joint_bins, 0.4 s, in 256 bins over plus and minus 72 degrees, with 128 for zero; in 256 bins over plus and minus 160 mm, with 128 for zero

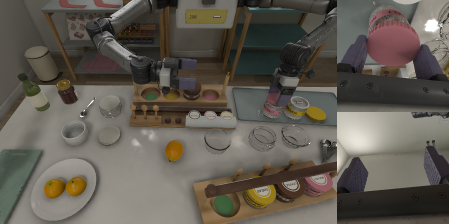R joints 75 45 -79 90 -10 40 -90, 594 -107 247, 11 99 0, -99 11 0, 94. L joints 98 50 -110 106 82 -69 145, 542 258 97, 19 -1 -98, 98 -5 19, 78. Torso joints 380. Base. Camera 1133 -179 646, -68 -1 -74, -1 100 -1

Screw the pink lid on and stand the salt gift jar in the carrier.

128 128 128 128 128 128 128 255 126 121 129 114 145 118 116 183 128 128 128 128
